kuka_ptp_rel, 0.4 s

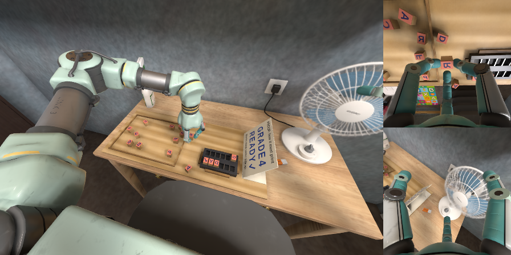R joints 49 73 0 135 -124 90 -77, 448 -315 388, 84 36 -41, 33 -93 -15, 142, tips 0 -82 147, 71 41 147, -71 41 147. L joints 99 33 -105 110 -114 93 -14, 463 133 86, 1 0 -100, 47 -88 0, 23, tips 0 21 147, 18 -11 146, -14 -8 145. Torso joints 271. Base. Head 16 47. Camera 102 21 546, 66 19 -73, 28 -96 0

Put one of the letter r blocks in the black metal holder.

R: PTP_REL {A1 0.06, A2 0.00, A3 -0.03, A4 0.04, A5 -0.02, A6 0.03, A7 0.03}
L: PTP_REL {A1 1.23, A2 -10.83, A3 -1.03, A4 -3.21, A5 3.59, A6 -3.62, A7 -30.54}
L: GRIP(8.1)
